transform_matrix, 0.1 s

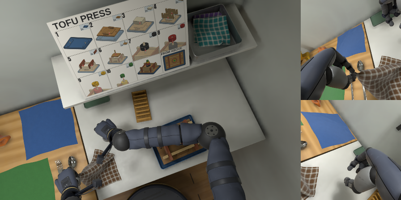R 563 43 152, -3 7 -100, 89 45 1, 9, tips 14 30 123, 17 64 126, 6 44 74, -10 41 64, -21 40 58. L 442 200 186, 0 0 -100, -97 -25 0, 0, tips 15 -41 123, 16 -55 124, 7 -45 63, -10 -43 56, -22 -42 51. Base. Camera 350 -78 1180, 27 -12 -96, -38 -92 1
right matrix: -0.451 0.892 -0.031 0.563 0.889 0.452 0.074 0.043 0.080 0.006 -0.997 0.152; gripper: 0.009; thumb: 0.014 0.030 0.123; index: 0.017 0.064 0.126; middle: 0.006 0.044 0.074; ring: -0.010 0.041 0.064; little: -0.021 0.040 0.058
left matrix: 0.252 -0.968 0.003 0.442 -0.968 -0.252 0.002 0.200 -0.001 -0.003 -1.000 0.186; gripper: 0.000; thumb: 0.015 -0.041 0.123; index: 0.016 -0.055 0.124; middle: 0.007 -0.045 0.063; ring: -0.010 -0.043 0.056; little: -0.022 -0.042 0.051
base: 0.000 0.000 0.000

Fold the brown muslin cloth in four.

right matrix: -0.357 0.933 -0.043 0.545 0.926 0.359 0.114 0.043 0.121 0.001 -0.993 0.132; gripper: 0.018; thumb: 0.015 0.023 0.124; index: 0.016 0.070 0.126; middle: 0.006 0.044 0.073; ring: -0.010 0.041 0.065; little: -0.021 0.040 0.059
left matrix: 0.252 -0.968 0.003 0.442 -0.968 -0.252 0.002 0.200 -0.001 -0.004 -1.000 0.186; thumb: 0.017 -0.048 0.120; index: 0.017 -0.047 0.121; middle: 0.007 -0.044 0.063; ring: -0.010 -0.043 0.055
